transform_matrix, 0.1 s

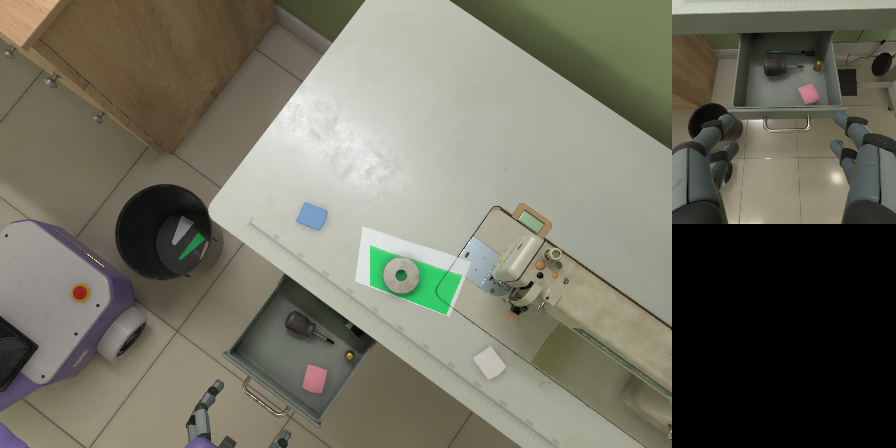R 181 -607 770, 59 1 -81, 1 -100 0, 112, tips 18 -64 147, 18 64 147, -18 64 147, -18 -64 147. Camera 410 -615 1742, 10 8 -99, 59 -81 0
matrix: 0.811 0.008 0.585 0.181 0.006 -1.000 0.005 -0.607 0.585 -0.001 -0.811 0.770; gripper: 0.112; thumb: 0.018 -0.064 0.147; index: 0.018 0.064 0.147; middle: -0.018 0.064 0.147; ring: -0.018 -0.064 0.147

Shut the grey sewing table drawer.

matrix: 0.809 -0.004 0.588 0.176 -0.001 -1.000 -0.005 -0.610 0.588 0.004 -0.809 0.728; thumb: 0.018 -0.063 0.146; index: 0.018 0.063 0.147
